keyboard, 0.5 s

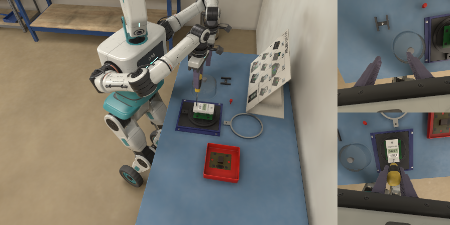R 97 821 907, 0 100 0, -43 0 -90, 29. L 177 876 1161, 0 100 0, -20 0 -98, 73. Base. Camera 1057, -4 75 67, 100 5 0

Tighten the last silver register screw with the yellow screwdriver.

R> a2 f3 e54 x29
